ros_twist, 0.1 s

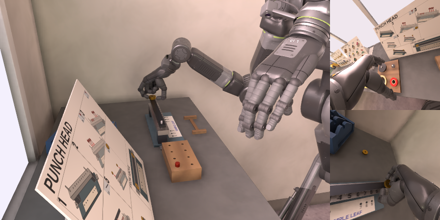R 279 -556 78, 1 0 -100, 53 -85 1, 18, tips 19 25 106, 17 72 108, 7 44 74, -10 40 66, -21 39 60. L 415 25 258, 0 0 -100, -100 0 0, 96, tips 15 12 123, 21 -106 124, 4 -106 125, -13 -107 122, -28 -104 102. Base. Camera 810 280 462, -53 -75 -40, -82 58 -1

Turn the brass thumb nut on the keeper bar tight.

right_twist: {linear: {x: -0.006, y: -0.097, z: 0.000}, angular: {x: 0.05, y: 0.00, z: 0.05}}
right_gripper: {position: 0.017}
right_thumb: {thumb_x: 0.000, thumb_y: 0.000, thumb_z: 0.000}
right_index: {index_x: 0.000, index_y: 0.000, index_z: 0.000}
right_middle: {middle_x: 0.000, middle_y: 0.000, middle_z: 0.000}
right_ring: {ring_x: 0.000, ring_y: 0.000, ring_z: 0.000}
right_little: {little_x: 0.000, little_y: 0.000, little_z: 0.000}
left_twist: {linear: {x: -0.008, y: -0.005, z: 0.003}, angular: {x: 0.00, y: 0.00, z: 0.00}}
left_gripper: {position: 0.096}
left_thumb: {thumb_x: 0.000, thumb_y: 0.000, thumb_z: 0.000}
left_index: {index_x: 0.000, index_y: 0.000, index_z: 0.000}
left_middle: {middle_x: 0.000, middle_y: 0.000, middle_z: 0.000}
left_ring: {ring_x: 0.000, ring_y: 0.000, ring_z: 0.000}
left_little: {little_x: 0.000, little_y: 0.000, little_z: 0.000}
cmd_vel: {linear: {x: -0.002, y: -0.001}, angular: {z: -0.02}}
